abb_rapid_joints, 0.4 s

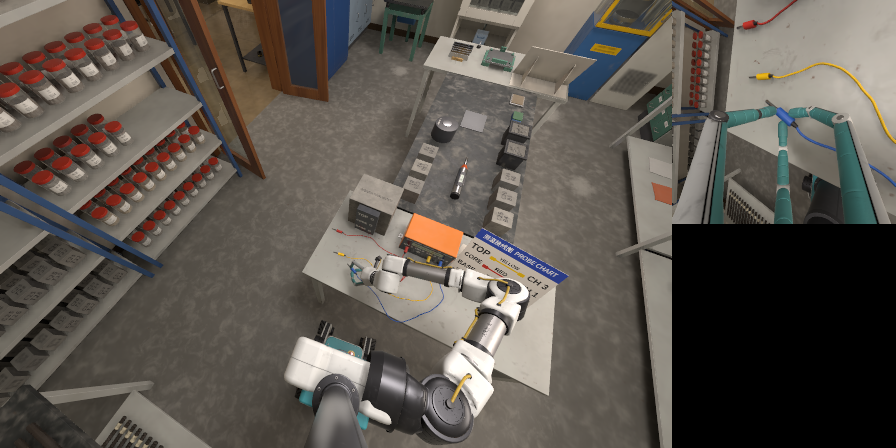R joints 75 34 -112 111 -138 38 40, 422 62 61, 29 49 -82, -42 -71 -57, 18, tips 0 -20 199, 12 8 199, -11 4 199. Torso joints 487. Base. Camera 39 15 1195, 46 16 -87, 33 -94 0
MoveAbsJ [74.5,33.8,-112.0,111.3,-138.4,38.1,40.5], vmax, fine, tool0;
g_MoveTo 18.1;
Set_thumb [0.0,-20.0,199.3];
Set_index [12.1,7.9,198.9];
Set_middle [-11.2,4.2,198.5];
Set_torso [487.4];
Set_base [0.0,0.0,0.0];

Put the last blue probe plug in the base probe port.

MoveAbsJ [68.7,33.7,-102.2,112.6,-146.8,54.0,59.3], vmax, fine, tool0;
g_MoveTo 2.6;
Set_thumb [0.0,-20.0,199.1];
Set_index [4.1,5.9,196.5];
Set_middle [-2.2,4.2,195.8];
Set_torso [486.4];
Set_base [0.0,0.1,0.0];
